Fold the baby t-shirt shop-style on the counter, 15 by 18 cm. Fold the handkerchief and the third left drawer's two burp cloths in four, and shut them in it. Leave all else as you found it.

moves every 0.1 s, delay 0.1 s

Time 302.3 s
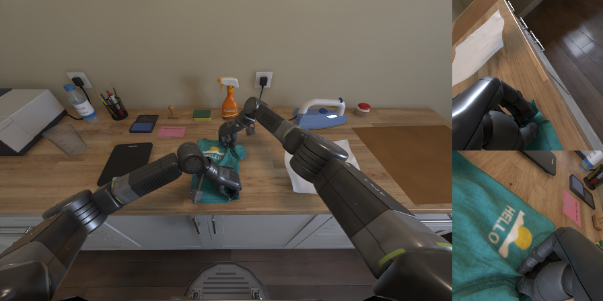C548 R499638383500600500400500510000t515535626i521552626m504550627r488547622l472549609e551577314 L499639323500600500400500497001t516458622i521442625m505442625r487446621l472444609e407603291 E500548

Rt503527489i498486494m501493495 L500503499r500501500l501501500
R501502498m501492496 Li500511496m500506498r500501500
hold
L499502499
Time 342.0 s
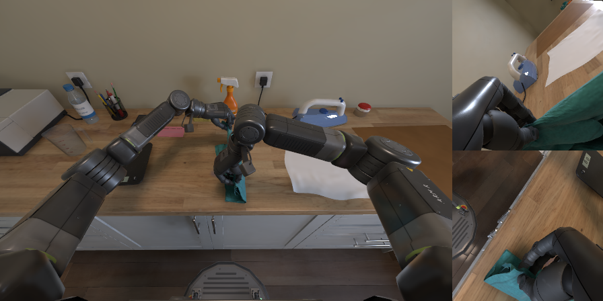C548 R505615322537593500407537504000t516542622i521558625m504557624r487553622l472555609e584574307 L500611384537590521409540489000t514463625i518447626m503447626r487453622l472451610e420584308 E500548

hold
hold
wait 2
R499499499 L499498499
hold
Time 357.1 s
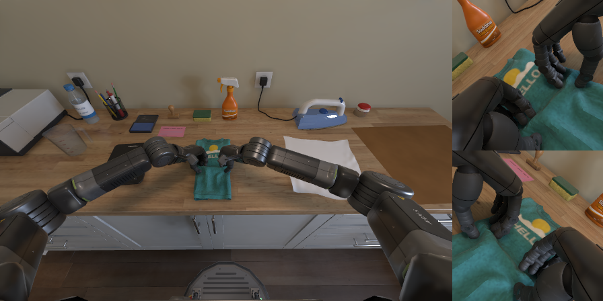C548 R495638353479598496457494590015t515531625i521559626m504563625r487561622l472562609e588593298 L473638353521598496457506410017t516471624i521438625m504439625r488439621l473435610e389593285 E500548

Rt500505500i500494500m500496500r500495500l500496500 Lt499496500i500504500m500504500r500504500l500506500
Rt500505500i500494500m500495500r500495500l500496500 Lt500495500i500505500m500504500r500505500l500506500
Rt499506499i500493499m500496500r500495500l500496500 Lt500495500i500505500m500504500r500505500l500506500
Rt499506499i500492498m500496500r500495500l500496500 L499503498t499494500i500505500m500504500r500505500l500506500
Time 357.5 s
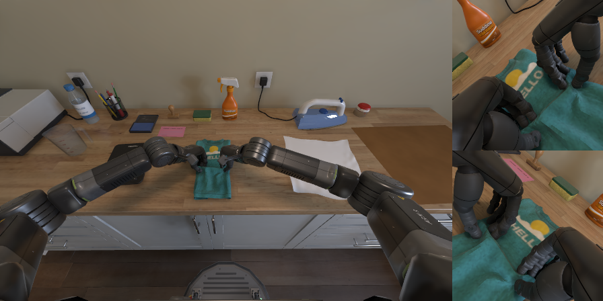C548 R495638353479598497457494590006t516534625i521553626m504558625r487555622l472557609e588593298 L473638353521598496457506410009t516467625i521443626m504443625r488444622l472443610e389593285 E500548

Rt499507499m500495500r500495500l500496500 Lt499494500i500505500m500505500r500505500l500506499
Rt499502499r500495500l500496500 Lt499493499i500506499m500505500r500505500l500506499
Ri499498499m500495500r500494500l500495500 Lt499492499i500507499m500505500r500505500l500505500
Rm500495500 Lt499496499i500507499m500501500r500506500
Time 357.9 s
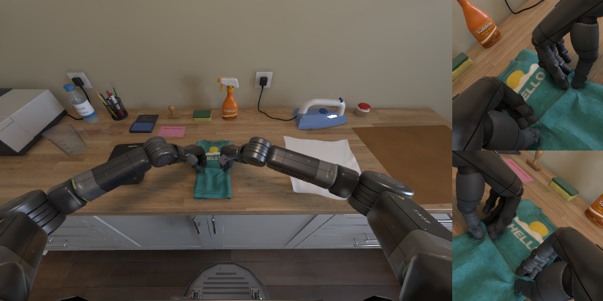C548 R495637353479598497457494590004t516533625i522550625m504554625r487550622l472552609e587593298 L473637353521598496457506410003t516465626i521447626m504447626r487449622l472450609e389592285 E500548

Rm500495500l501497500 L499503498
Rm500495500 Lt500489497i499505498m500503498
R502504498t500509498i500497499m500499499 Lt501481494i499508497m500506498
Rt501517495i499493497m500497498 Lt502473490i498511495m500508497
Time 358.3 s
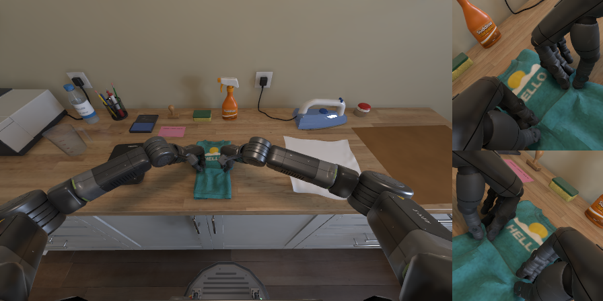C548 R495637353479598497457494590003t515531625i521548625m504550626r487547622l473549609e587593298 L473637353521598496457506410001t516465626i521449626m504448625r487452622l472451610e389592285 E500548

Rt502525491i499489495m500495496 Lt502472489i498512495
R502503498t502527491i499488495
Lm501506497
hold
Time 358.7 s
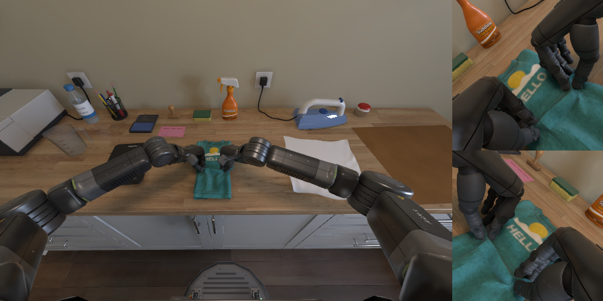C548 R495637353479598496457494590001t516532625i526546624m503552625r487547622l473549609e587593298 L473637353521598496457506410000t515463625i520447626m504449625r487453622l472451610e389592285 E500548

R502504499t502527490i494491496m501493497 L498504499
Li500515494
L498503499
Ri498488494
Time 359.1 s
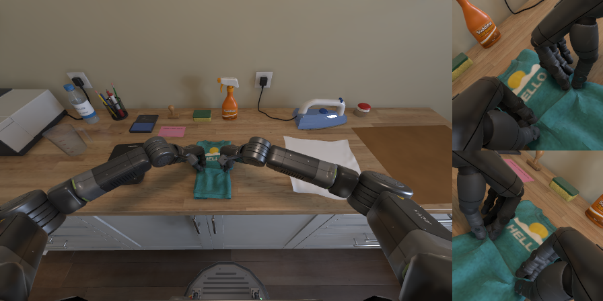C548 R495637353479598496457494590001t515533625i521548625m504551625r487547622l473549609e587593298 L473637353521598496457506410000t516462625i521447626m504449625r487453622l472451610e389592285 E500548

Rt503526490
Ri499487494 L499504499
hold
hold
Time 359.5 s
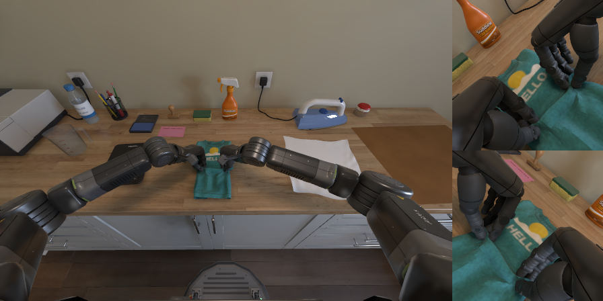C548 R495637353479598496457494590001t515534625i523549625m504551625r487547622l473549609e587593298 L473637353521598496457506410000t517462625i522448626m504449625r487453622l472451610e389593285 E500548

hold
L498503499
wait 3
R502499499 L498499499
R503494499499501500500 L498494499499499501500
R503486500 L498487501
R502479502 L499480502500499500500
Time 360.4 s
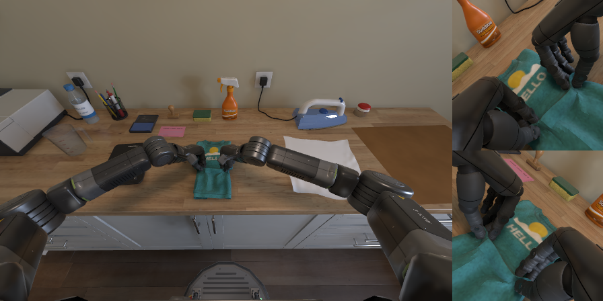C548 R496636352479598496458495591001t515534625i523549625m504551625r487547622l473549609e588592298 L472636353520598495457505410000t517462625i522447626m504449625r487453622l472451610e389591285 E500548

R502474504 L499474503501499500500
R502472505502501499500 L499472505502499500500
R501473509504501499500 L500473509504500500500
R500475513506500500500 L500474513506500500500
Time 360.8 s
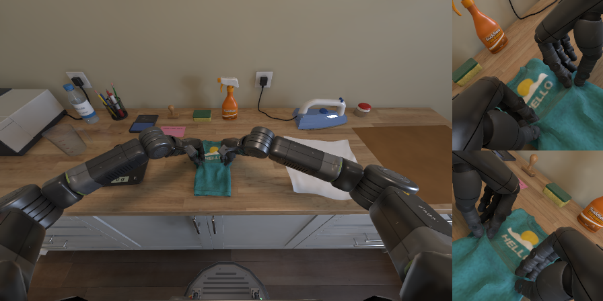C548 R496626355479598497459494591001t515534625i523549625m504551625r487547622l473549609e588587300 L472627355521598497458506409000t517462625i522447626m504450625r488453622l472451610e389588287 E500548

R501477516506500500500 L500477516507500500500
R501478518507500500500 L500479518507500500500
R501480519507500500500 L500480519507500500500
R501482520507500500500e498490506 L500481520507500500500
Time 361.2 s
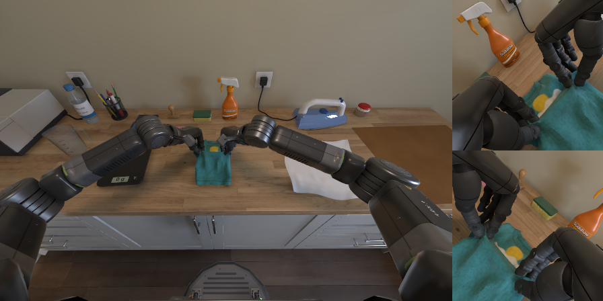C548 R496618362479598506459486590001t515534625i523549625m504552625r487547622l473549609e587584302 L472618362521598506458515410000t517462625i522447626m504450625r488453622l472451610e390586290 E500548

R501483521508500500500 L500482521508500501500
R501484521509500500500 L500484521509500501500
R501485522509500500500 L500485522509500500500
R501486522509500500500 L500487522508500500500
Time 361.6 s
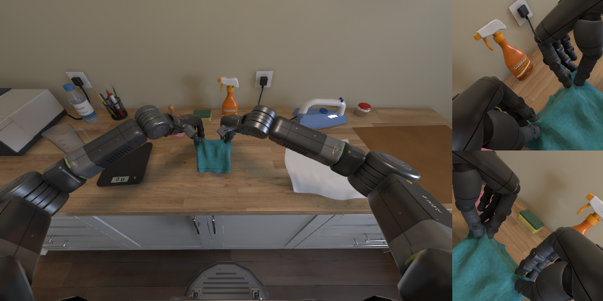C548 R496612370479597515459477588001t515534625i523549625m504552625r487547622l473549609e586582304 L472612370520597515458523412000t517461625i522447626m504450625r488453622l472451610e392585292 E500548

R501488522508500500500 L500489522508500500500
R501491520507500500500 L500491520507500500500e505496506
R501493516506500500500 L500493516506500500500
R501495510504500500500 L500495510504500500500
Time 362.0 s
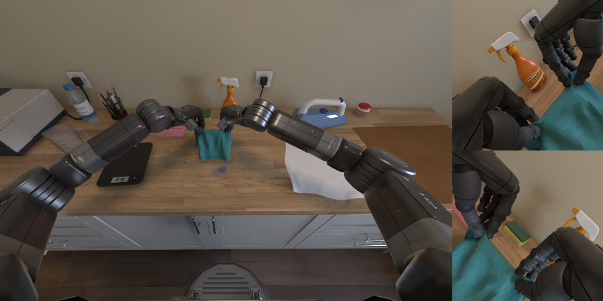C548 R496607380480594526459467585001t515534625i523549625m504552626r487547622l473549609e583580306 L472607380521594526458533415000t517461625i522447627m504450625r488453622l472451610e394583295 E500548

R501497505 L500497504
R501498501501500500500 L500498501501500500500
R501499499
hold
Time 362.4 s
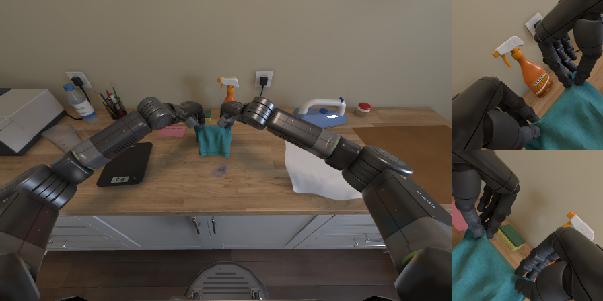C548 R496606383480594529459465584001t515534625i523549625m504552626r487547622l473549609e583580306 L472606383521594529458535416000t517461625i522447627m504450625r488453622l472451610e395583295 E500548

hold
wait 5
R501497499501500500500 L500496499502500500500
R501494498503500500500 L500493498503500500500
R500491497505499500500 L501491497504500500500
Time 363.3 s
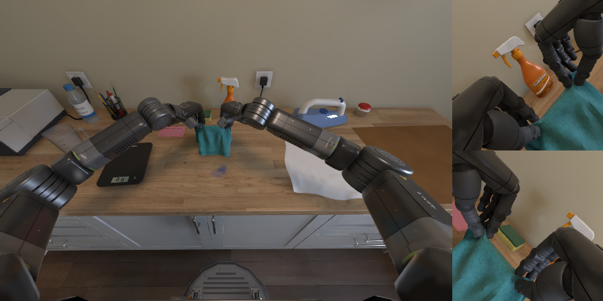C548 R496606383480593529459465584001t515534625i523549625m504552626r487547622l473549609e583580306 L472606383521593529458536417000t517461625i522447627m504450625r488453622l472451610e395584295 E500548

R500489495506499500500 L501489495506500500500
R500489494507500500500 L502489494507500500500
R500490492507500501500 L501490493507500500500
R500493491507500500500 L501492491507501500500
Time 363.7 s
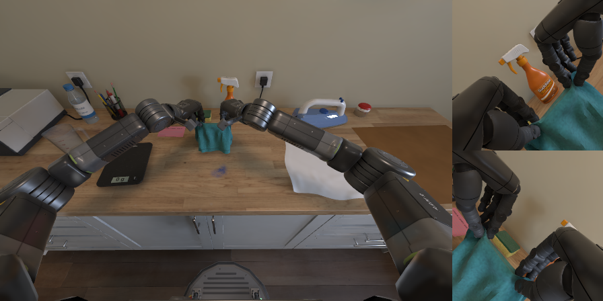C548 R496602381479590537458457580001t515534625i523549625m504552626r487547622l473549609e584582304 L472602381521590537458543420000t517461625i522447627m504450625r488453622l472451610e393585293 E500548

R501496490508499500500 L501496489508501500500
R501498485508499500500 L501498485508500500500
R501499481507500501500e508510491 L501499481508500500500
R500499478507500500500e508510491 L500499479508500500500
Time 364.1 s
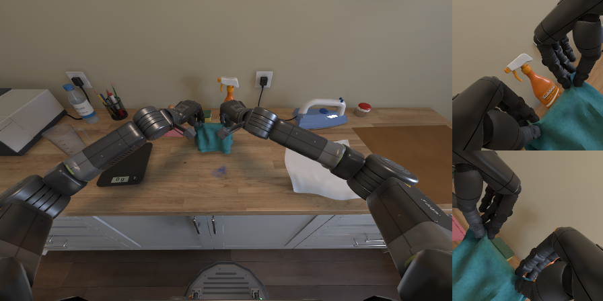C548 R496601378479587545458450576001t515534625i523549625m504552626r487547622l473549609e587585302 L472601378521587545458550424000t517461625i522447627m504450625r488453622l472451610e391587290 E500548

R500500478507500500500e507511490 L500500478507500500500
R500504478506500500500 L500503479505500500500
R501507480505500500500 L500507480504500501500
R501511482503500500500 L501512482503500501500
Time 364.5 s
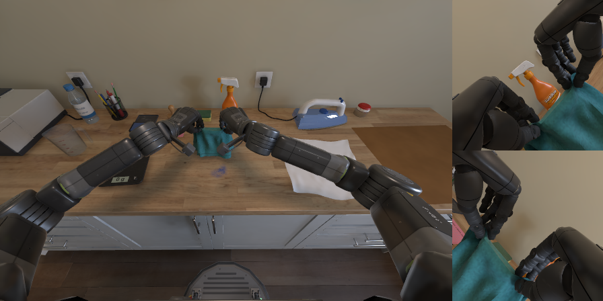C548 R496601370479582553458443571001t515534625i523549625m504552626r487547622l473549609e589589298 L472601370521582554458557430000t517461625i522447627m504450625r488453622l472451609e388592283 E500548

R501513483503500500500 L501513483503500500500
R501514483 L500512483
R500513483 L500512483501500500500
R500513483 L501513483
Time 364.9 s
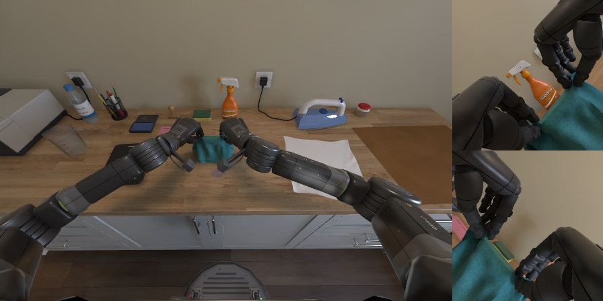C548 R496607363479580557458440568001t515534625i523549625m504552626r487547622l473549609e591597293 L472607363521580557458560432000t517461625i522447627m504450625r488453622l472451609e386598276 E500548

R500513484 L501514484
R501513486 L500512485
R501511487 L500511487
R501508489e503504495 L500508490e497503492
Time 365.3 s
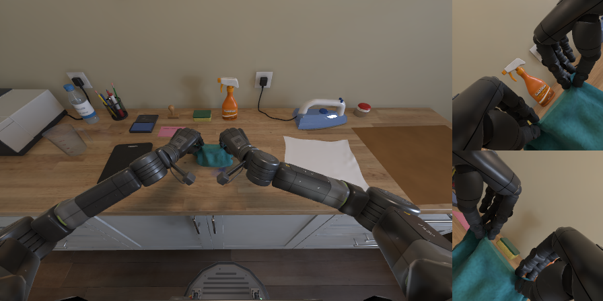C548 R496612358479580557458440568001t515534625i523549625m504552626r487547622l473549609e591600290 L472612358521580557458560432000t517461625i522447627m504450625r488453622l472451610e386601272 E500548

R501506492 L501506492e498502495
L501503496e499501497
Le500500499
hold
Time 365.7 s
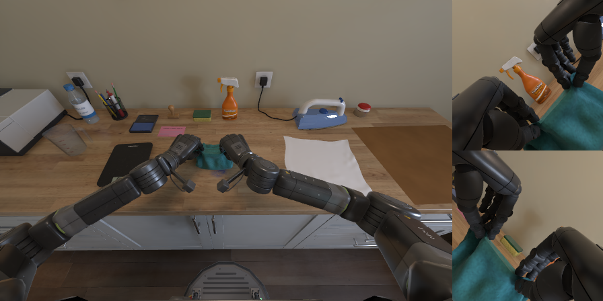C548 R496615355479579557458440568001t515534625i523549625m504552626r487547622l473549609e592601288 L472615355521580557458560432000t517461625i522447627m504450625r488453622l472451609e385602269 E500548

L500499499
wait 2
R500501496 L500501496
R500504493501500500500 L500504493
R501507489 L500506490
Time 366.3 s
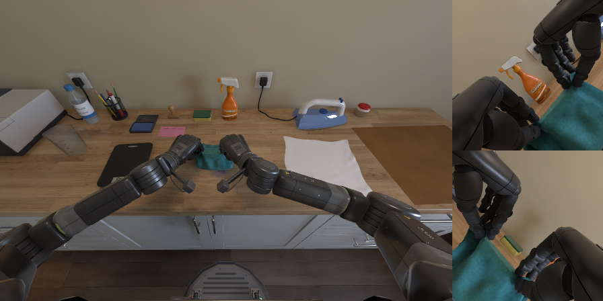C548 R496616354479580557458440568001t515534625i523549625m504552626r487547622l473549609e592602287 L472616354521580557457560432000t517461625i522447627m504450625r488453622l472451610e385602268 E500548

R501509487 L500508487
R501510484 L500510484
R500512483 L501512483
R500512482 L501513482501500500500
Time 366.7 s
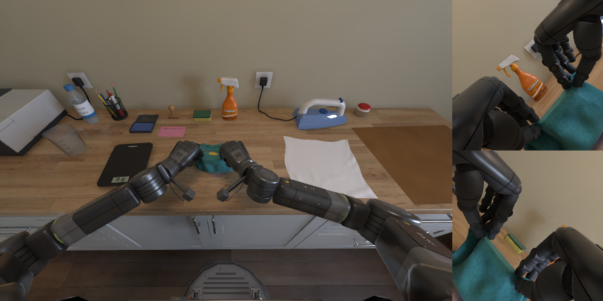C548 R496620349479579557458440568001t515534625i523549625m504552626r487547622l473549609e593606283 L472620349521580557458560432000t517461625i522447627m504450625r488453622l472451610e385605263 E500548

R500513482500500499500 L501513482
R501513482e502507490 L500513483
R501513483e502507490 L500513483
R501513483e502508489 L500512483
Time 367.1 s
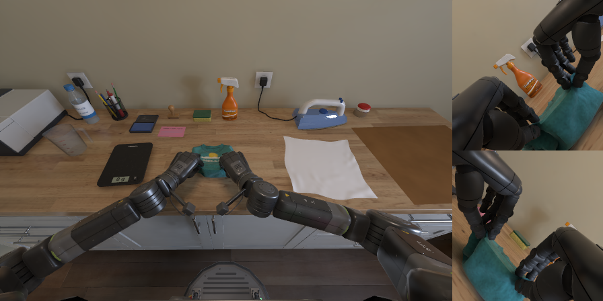C548 R496625342479579557457440568001t515534625i523549625m504552626r487547622l473549609e593609279 L472625342521579557458560432000t517461625i522447627m504450625r488453622l472451610e384608256 E500548

R501513483e501508487 L501512482
R501512482e501508487 L500512482
R501511482e501507487 L500511482
R501510482e501507488 L500510483
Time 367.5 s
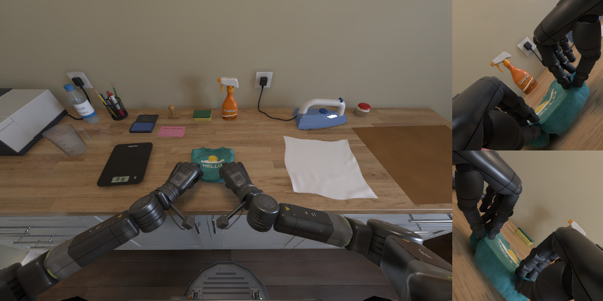C548 R496630335479579557458440568001t515534625i523549625m504552626r487547622l473549609e594612273 L472630335521579557458560432000t517461625i522447627m504450625r488453622l472451609e384610249 E500548

R500508485e501505490 L501508485
R500507488e501504492 L501506488
R501504491e500503494 L500504491
R501502495e500502496
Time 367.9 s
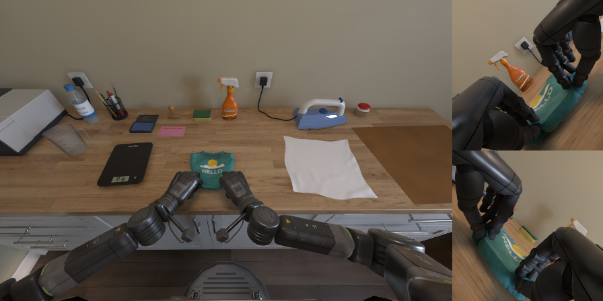C548 R496633330479579557458440568001t515534625i523549625m504552626r487547622l473549609e594614270 L472633330521579558458560432000t517461625i522447627m504450625r488453622l472451609e384611244 E500548

Re500500499
hold
hold
hold
hold
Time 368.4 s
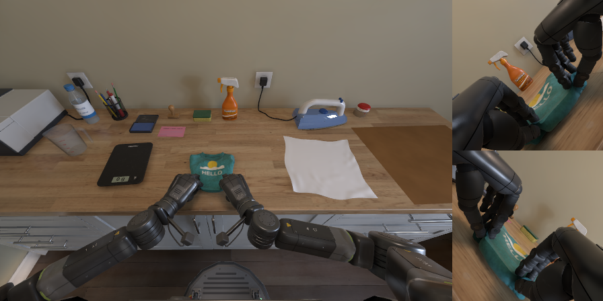C548 R495634329479579557458440568001t515534625i523549625m504552626r487547622l473549609e594614270 L472634329521579557458560432000t517461625i522447627m504450625r488453622l472451609e384611243 E500548

hold
R500500501 L500500501
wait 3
Rt502522492i497489495m501494497r500502500l499502501 Lt501479492i498513495m500504498r500498500l500498500
Rt501510496i498501499m500503499r500509500l497509501 L500500500t499492496i498502498m500495499r500491500l499491501
R501500501t500496499i499514501m500513500r499516500l499517501 Lt498508499i499490499m500486500r499481500l499480501
Rt500490500i500519501m500515500r500520501l500519500 Lt498514500i499483500m500485500r500481500l500479500
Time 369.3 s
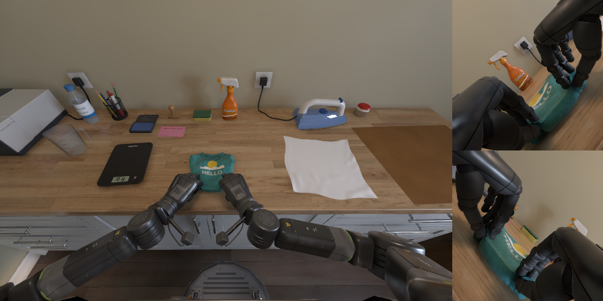C548 R495634329479579557457440568004t515537624i522554626m504557625r487555622l470557610e594614270 L472634329521579557458560432002t516461624i521444626m504444625r487445622l471442610e384611243 E500548

Rt499486501i499517499m501514500r500513500l502512499 Lt499517501i499486499m500486501l501487499
Rt500492501i499508499m500506500l501506499 Lt500509500i500493499m500493500
Rt500498500i499501499r500502499 Lm500498500r500498500
Ri500499500 Li500501500
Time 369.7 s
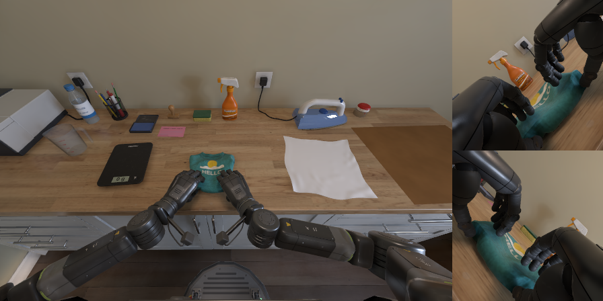C548 R496634329479579557458440568030t515525625i521569625m504569625r487568622l472570609e594614270 L472634329521579557458560432029t515475624i521431625m504431625r487432622l472429610e384611243 E500548

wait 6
R501499498 L501499499
R501498495499500500500 L500498495499500500500
R502496490498501500500 L500497490498500500500
R503495486497501501500 L499495485497500500500
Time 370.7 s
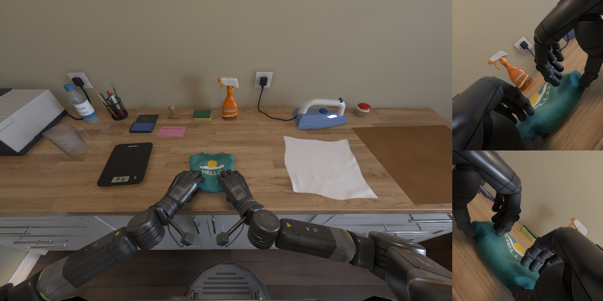C548 R496634328480580557458441568028t515525624i521568625m504569625r487569621l472570609e594614269 L472634328521580557458560432029t515475624i521432625m504432625r487431622l472429610e383610242 E500548

R505492485495500501500 L497492485495500500500
R507489487493500500500 L495489488493500500500
R508486492492500500500 L493487492491500500500
R509486495491500500500 L491486495490500500500
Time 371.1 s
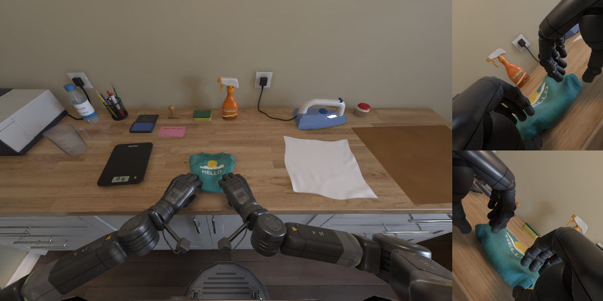C548 R498630322479584551458446573028t515525624i521568625m504569625r487569621l472570609e597613269 L470631322521584551458554428029t515475624i521432625m504432625r487431622l472429610e379605244 E500548

R510486498491500500500 L490485497491500500500e483476515
R512485500491500500500 L489485500491500500500e484475515
R514486501491500500500 L488486501491500500500
R515486502491500500500e513481512 L487486502491500500500
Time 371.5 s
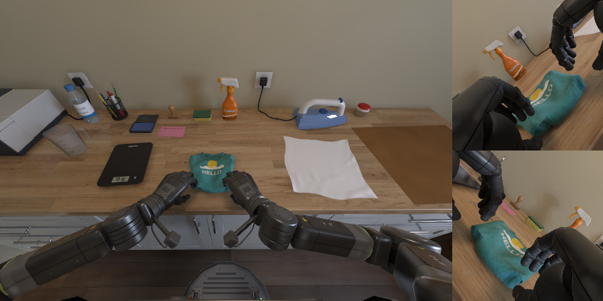C548 R502625321479589540458455579028t515525624i521568625m504569625r487569621l472570609e601608272 L466625320521589539458545421029t515475624i521432625m504432625r487431622l472429610e373596249 E500548

R516487503491500500500 L485486504491501500500
R518487505491500500500 L483487505491500500500
R518487506491500500500 L482487506491500500500
R518488506492500500500 L483489506492500500500
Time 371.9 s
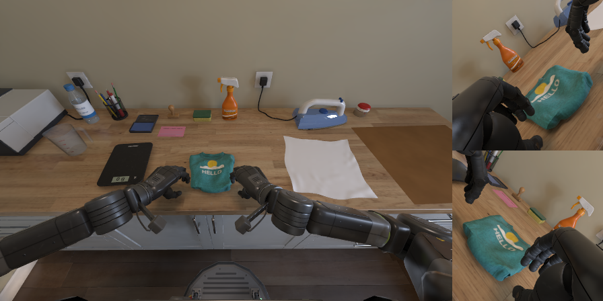C548 R508620321479594528458465584028t515525624i521568625m504569625r487569621l472570609e607599276 L459620321521594528458535416029t515475624i521432625m504432625r487431622l472429610e368585252 E500548

R515490506494500500500 L485491506494500500500
R512493505495500500500 L489493505495500500500
R508495504 L493495503
L497497502
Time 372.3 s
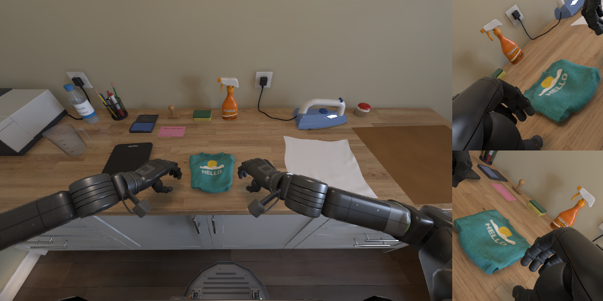C548 R514617323479596520458472587028t515525624i521568625m504569625r487569621l472570609e611594276 L454617323521596520458527414029t515475624i521432625m504432625r487431622l472429610e365578252 E500548

hold
hold
hold
R502500502499498500500t500494500i500506500m500505500r500506500l501506500 L500499502499501501500t500506500i500493500m500493500r500493500l501493500
R503500504499497499500t500488500i500511500m500511500r500511500l501512500 L498499505499503502500t500512500i500488500m500488500r500488500l501488500
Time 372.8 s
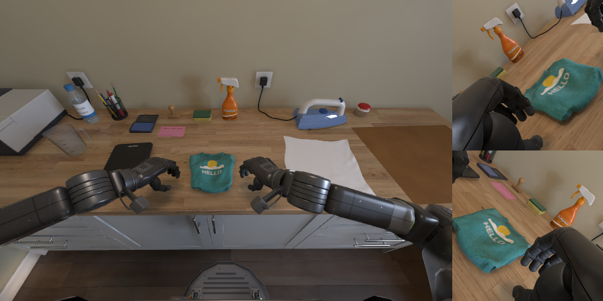C548 R514617324479596520458473587030t515524624i521570625m504570626r487570621l472572609e611593276 L453617324521596519457527414031t515476624i521430625m504430625r487430622l472428610e365577253 E500548

R504500508498495497500t500484500i500516500m500516500r500515500l500516500 L496500508498505503500t500516500i500484500m500484500r500486500l500484500
R504500510498493496500t500482500i500517500m500517500r500517500l500514499 L494500510498507503500t500518500i500483500m500483500r500484500l500484498
R505500512498492496500t500482500i500517500m500517500r500517500l500512497 L493500512498508504500t500518500i500483500m500483500r500482500l500486496
R506499513498491496500t500482500i500517500m500517500r500517500l500512496 L492499513497509505500t500518500i500486501m500482500r500484499l500489495
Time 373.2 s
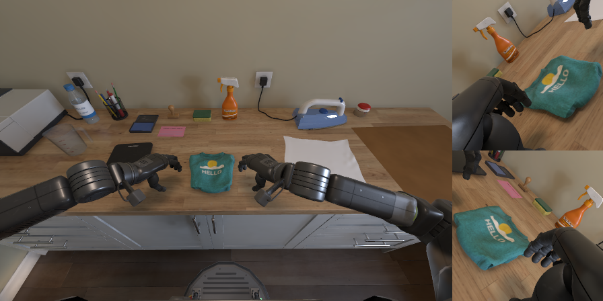C548 R516617327482597515449477583072t515503625i521591625m504590626r487591622l472590608e613589278 L451617327518597515448522417073t515497624i521409626m504409625r487409622l472407608e365576255 E500548

R506499514497491495500t500484499i500512500m500516500r501515500l500512495 L493499514497509505500t500515499i500486499m500485500r500487499l500491496
R506499514497491495500i500509498r501511500l500509496 L493499514497509505500i500491498r500491500l500492496
R505500513497491495500t500496499r500505500l500505497 L494500513498509505500r500493500l499493496
R505500513497491495500 L494500513498509505500
